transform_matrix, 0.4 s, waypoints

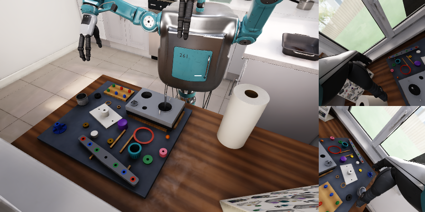R 405 -396 284, 0 0 -100, 100 0 0, 96, tips 15 -12 123, 21 106 124, 4 106 125. L 473 -25 447, 0 0 -100, -100 0 0, 96, tips 15 12 123, 21 -106 124, 4 -106 125. Base. Camera 1045 24 650, -71 -15 -68, -22 97 2
right matrix: -0.001 1.000 -0.002 0.405 1.000 0.001 -0.004 -0.396 -0.004 -0.002 -1.000 0.284; gripper: 0.096; thumb: 0.015 -0.012 0.123; index: 0.021 0.106 0.124; middle: 0.004 0.106 0.125
left matrix: 0.001 -1.000 -0.002 0.473 -1.000 0.000 -0.003 -0.025 0.003 0.002 -1.000 0.447; gripper: 0.096; thumb: 0.015 0.012 0.123; index: 0.021 -0.106 0.124; middle: 0.004 -0.106 0.125
base: 0.000 0.000 0.000

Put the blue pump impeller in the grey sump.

right matrix: -0.002 1.000 0.000 0.404 1.000 0.002 0.000 -0.398 0.000 0.000 -1.000 0.284
left matrix: 0.000 -1.000 0.000 0.472 -1.000 0.000 -0.001 -0.028 0.001 0.000 -1.000 0.447
base: -0.020 -0.042 0.089
